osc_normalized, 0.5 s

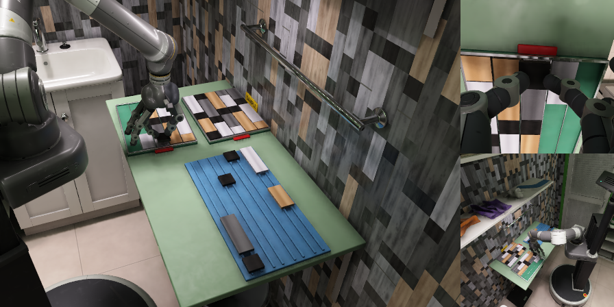R 470 59 65, -5 2 -100, -91 41 5, 17, tips 0 -22 177, 30 94 176, 0 18 179, -30 100 175. Base. Camera -162 -827 818, 58 53 -62, 70 -72 3

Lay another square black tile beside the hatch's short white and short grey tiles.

[-0.010, 0.546, -0.034, 0.009, 0.041, -0.044, 0.97, 0.000, 0.000, 0.000, 0.000, 0.000, 0.000, 0.000, 0.000, 0.000, 0.000, 0.000, 0.000, 0.000, 0.000, 0.000]
